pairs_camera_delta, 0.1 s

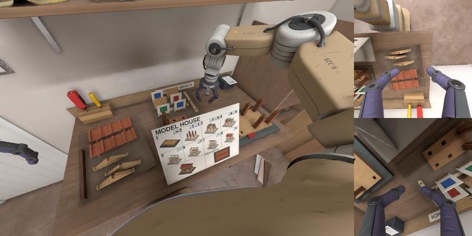R 157 -101 658, 3 54 84, -95 -25 20, 34, tips 0 -25 146, 0 25 146. L -381 110 269, 0 64 77, -93 28 -23, 60, tips 0 38 146, 0 -38 147. Base. Head -21 50. Camera 644, 0 -64 -77

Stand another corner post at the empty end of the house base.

R: position x=-48 y=+14 z=-14 rotation rx=-2.0 ry=-6.5 rz=-7.0 grip=+1 thumb thumb_x=+0 thumb_y=+0 thumb_z=+0 index index_x=+0 index_y=+0 index_z=+0 | L: position x=+0 y=+0 z=+0 grip=+1 thumb thumb_x=+0 thumb_y=+0 thumb_z=+1 index index_x=+0 index_y=-1 index_z=+0 | base forward=+0 left=+0 turn_left=+0.0
